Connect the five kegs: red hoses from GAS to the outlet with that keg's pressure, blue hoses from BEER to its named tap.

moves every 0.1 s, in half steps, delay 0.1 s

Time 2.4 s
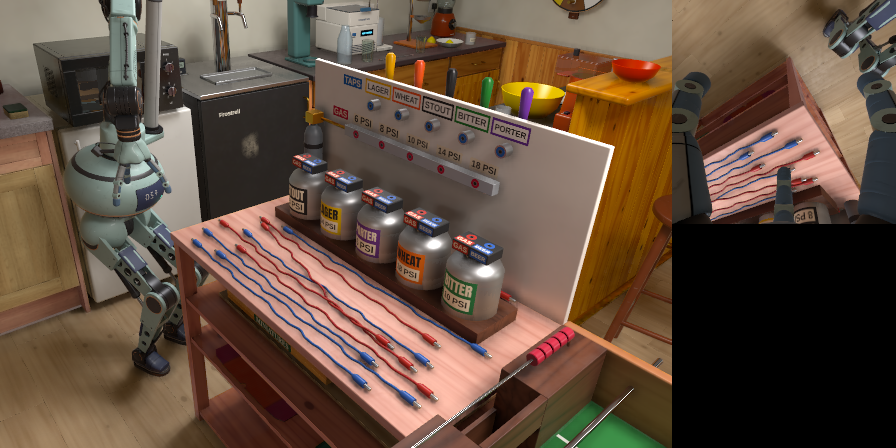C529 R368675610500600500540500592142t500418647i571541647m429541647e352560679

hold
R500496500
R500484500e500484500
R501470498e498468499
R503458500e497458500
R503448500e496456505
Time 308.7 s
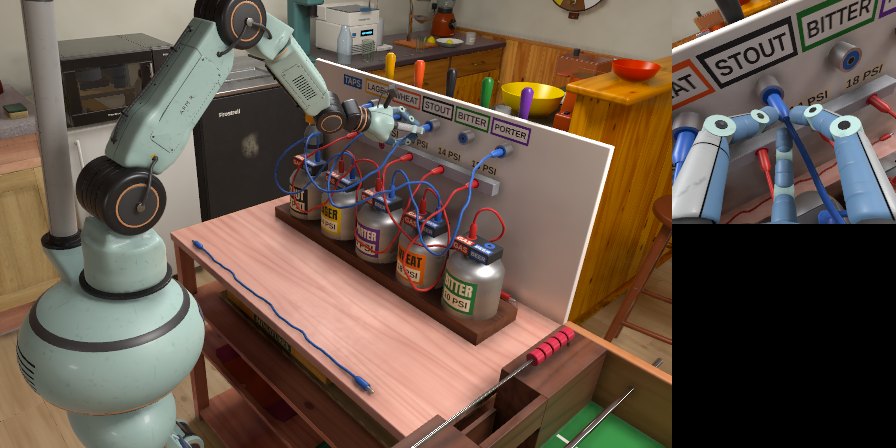C529 R553623597587529539509569428014t500485647i513507647m487508647e453546525

R503498503t500499500i495497500m505497500
R505498507i494496500m505497500
R506498508i494496499m505497499
R509498510t500506498i491494495m509495495
R514498514t500507497i490494494m510494494
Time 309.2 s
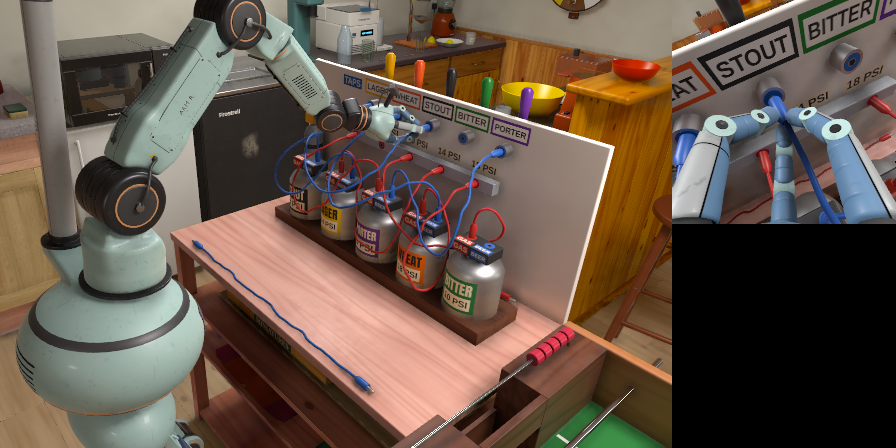C529 R553622597587529539509569428008t500485647i509506648m491506648e453546525

R514496517
R517496517
R519498518
R517500517
hold
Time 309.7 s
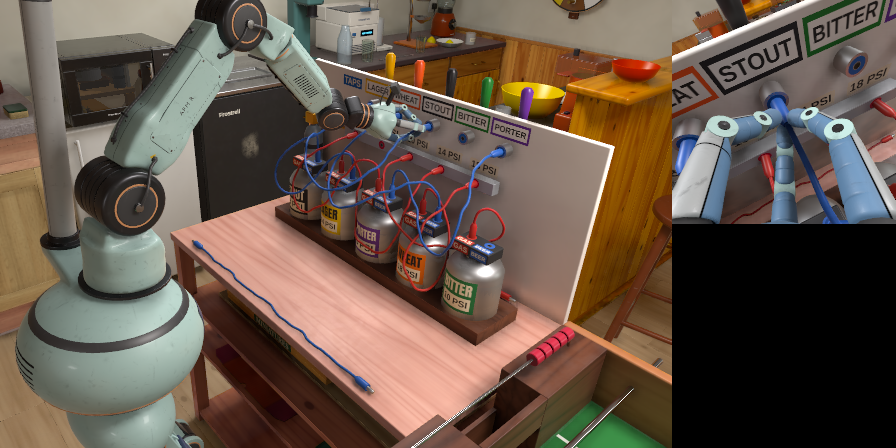C529 R554622599587529539509569428007t500489645i509507647m491507647e454547526

hold
hold
hold
R505498507t500501499i493493495m507494496
R497498500t500495501i501498498m499498498
R497498500t500487501i510503499m490504499
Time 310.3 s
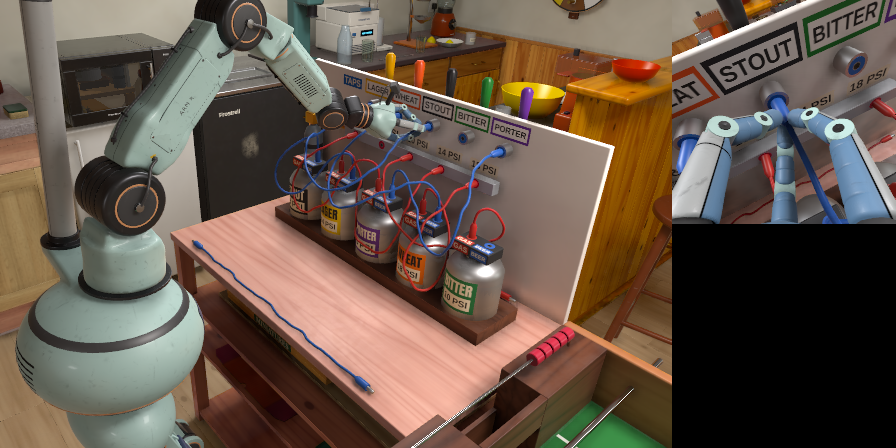C529 R554621599587529539509569428007t500489645i510508647m491507647e454547526

R494494501t500486502i512505500m487506500
R484490497t500490501i512506500m487507501
R475486490i506504500m493504500
R464478478502504501500m497501500
R455472463504508501500
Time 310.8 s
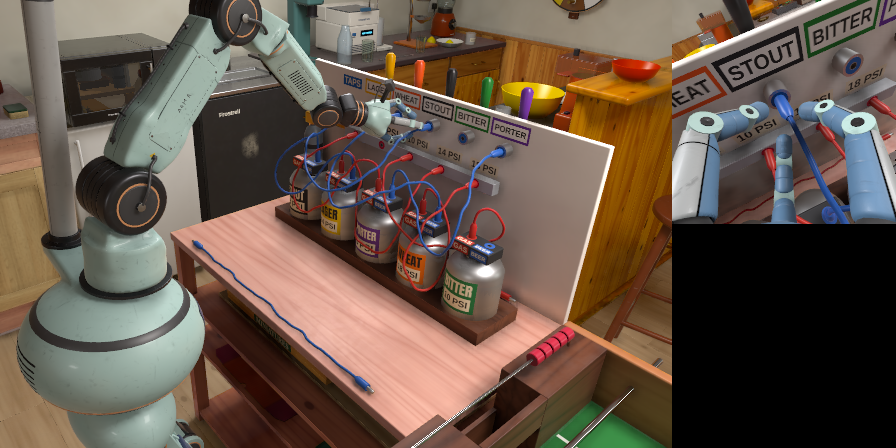C529 R549618596588529538508569428035t500474647i522513646m478513646e450542523

R451470441507514501500
R453470419510520503500
R462472406513526506500
R471476398515530504500
R479482397515530504500
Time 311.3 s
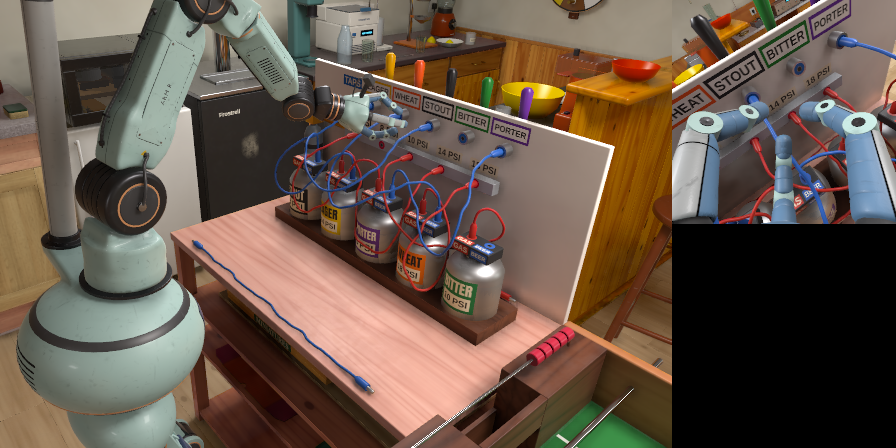C529 R538611577592528526495576435035t500474647i522513646m478513646e440533514

R483484395515530504500
R486490392515530504500
R489496392515530504500
R489506392516530506500
R487516393516530506500
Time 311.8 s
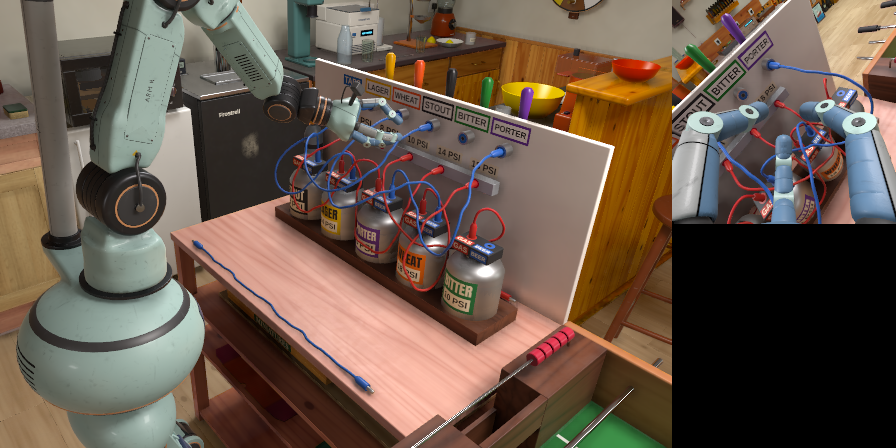C529 R534608548595530505477583450035t500474647i522513646m478513646e432527503

R484528398515530504500
R483540405515530504500
R483552408513530506500
R482564412513530506500
R480572421515530504500
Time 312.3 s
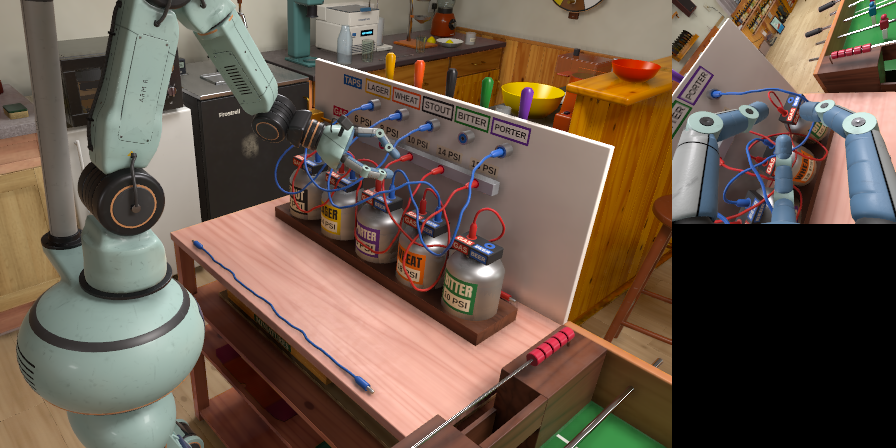C529 R529620518592536482461588472035t500474647i522513646m478513646e432526499

R479576428515530504500
R480580437515528504500
R479586441515528504500
R479590446515528504500
R480592449516530506500
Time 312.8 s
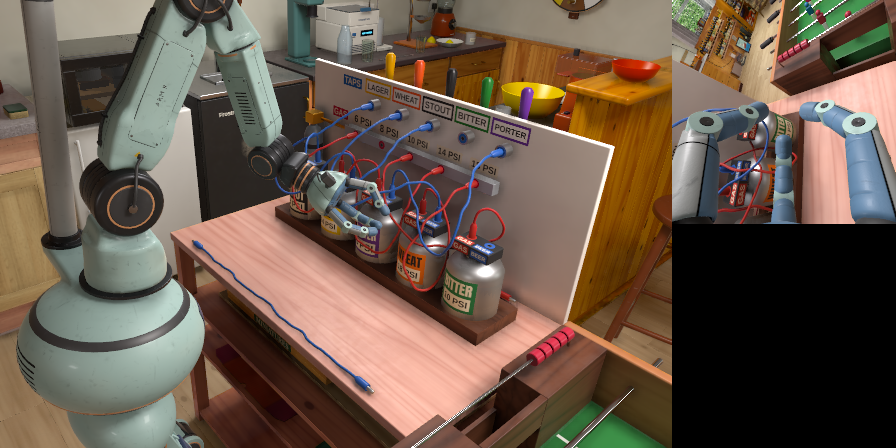C529 R523641501584542466454588494035t500474647i522513646m478513646e443531505

R482594453515530507500
R483594452513528506500
R484594453515528504500
R483596455516528506500
R485594456515528504500
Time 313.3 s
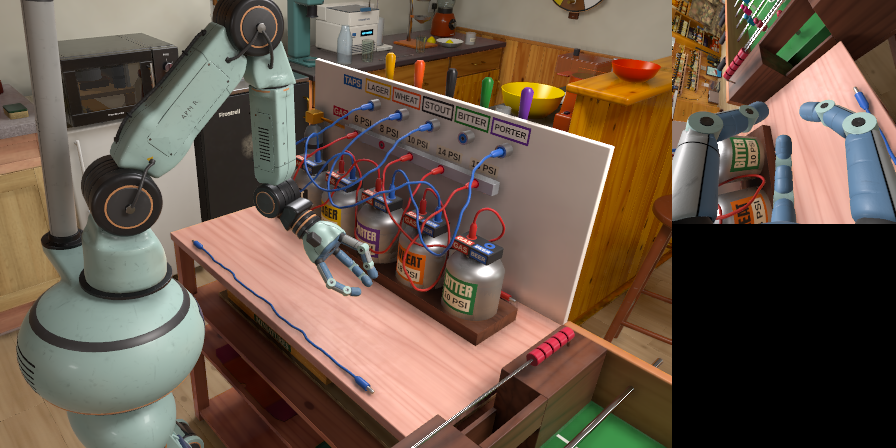C529 R518667488571551451452585520035t500474647i522513646m478513646e463546514

R486596457515528504500
R491598461516528506500
R494598464516526506500
R499586470512522505500
R502570478509518505500
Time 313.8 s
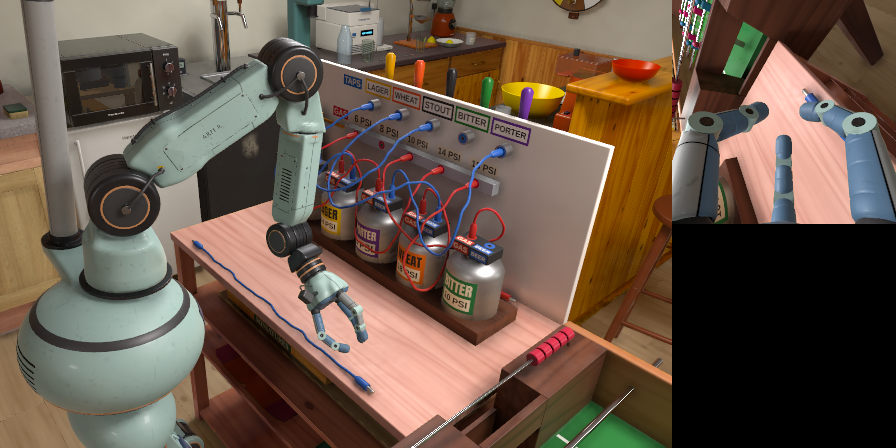C529 R514694476554561442457579543035t500474647i522513646m478513646e481566515

R502552486507512504500
R501534493504506501500
R501518498
hold
R500500500
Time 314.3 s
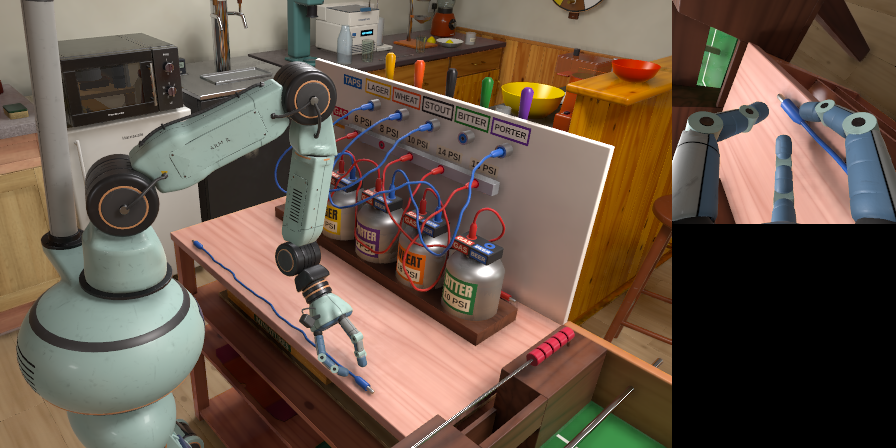C529 R515704474549564441459577550035t500474647i522513646m478513646e487577514

hold
R503502497t500505500i496497500m504498500
R510512488500498500500
R518524478m504498500
R514528483500498500500t500507498i492495497m508495497
R505526494t500501500i499500500m501500500
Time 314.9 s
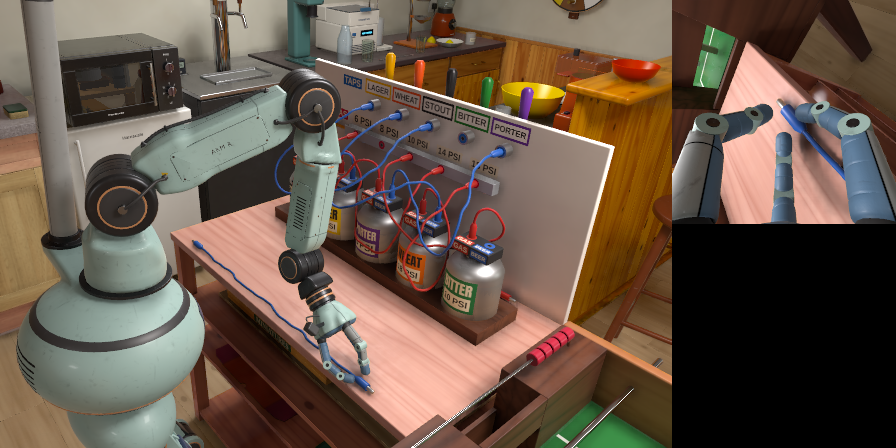C529 R518709470549564441459577549024t500480646i517510646m482510646e490581511

R500522503
R499520502t500497501
R500512500
Rm498505502
Ri502506503
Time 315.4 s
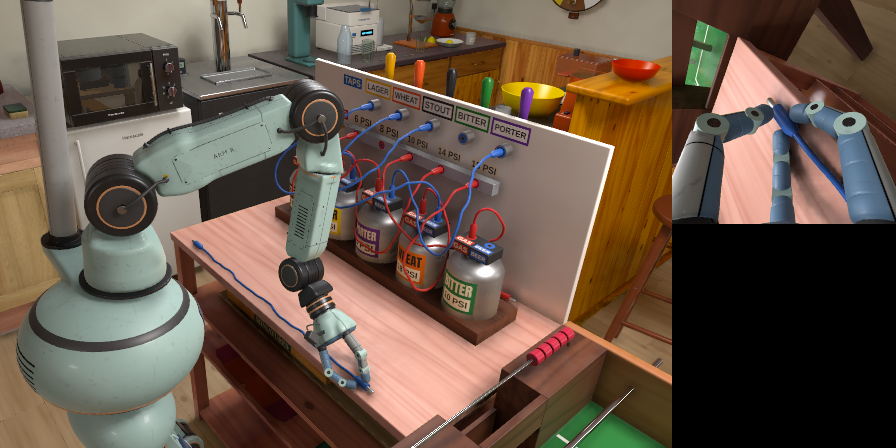C529 R517712471550564441459577549021t500479647i516505645m484505645e492584512

Ri503507503m497507503
Rt500505500i498504503m502504503
R503508497i497503502m502503502
Rt500505500i496502502m503502502
R503508497t500501499i498503500m502503500
Rt500505497i492500497m508500497
Rt500511494i486497492m515497492
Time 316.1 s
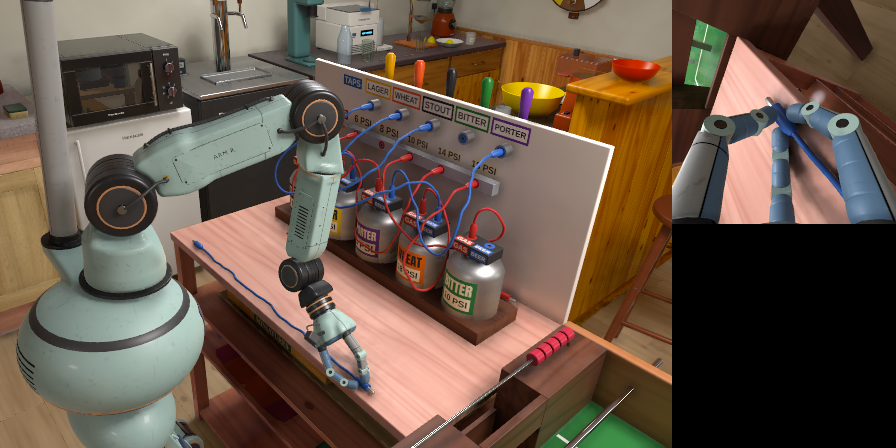C529 R517712471550564442459577549015t500484646i514503646m485503646e492585512

Rt500513493i482495490m518495490
hold
Ri483496491
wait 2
R500498500
R500492500
